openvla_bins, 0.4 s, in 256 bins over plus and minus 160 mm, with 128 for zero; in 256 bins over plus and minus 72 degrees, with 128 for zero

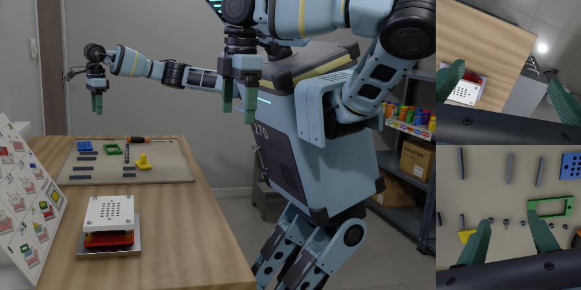R -449 -131 1508, -3 96 27, -51 -25 83, 49. L 41 -69 850, -5 96 27, 34 27 -90, 110. Base. Camera 491, 5 -96 -26

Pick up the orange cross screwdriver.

128 128 128 128 128 128 114 128 128 128 128 128 128 255 125 96 108
